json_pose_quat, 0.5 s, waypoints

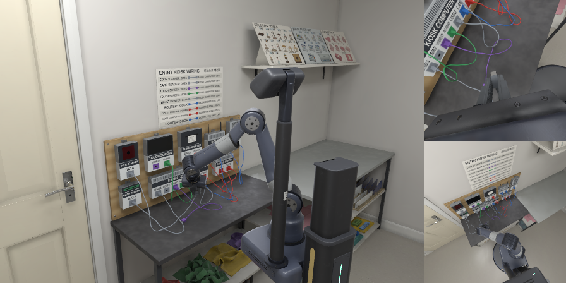R 433 249 176, 45 -34 -83, -62 -79 -1, 15. Base. Camera -827 844 820, 85 -46 -27, -48 -88 0
{"arm": {"position": [0.433, 0.249, 0.176], "rotation": [0.092, 0.902, -0.314, 0.281], "gripper": 0.015}, "base": [0.000, 0.000, 0.000]}

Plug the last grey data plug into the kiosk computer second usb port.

{"arm": {"position": [0.478, 0.335, 0.191], "rotation": [0.004, 0.956, -0.034, 0.291], "gripper": 0.000}}
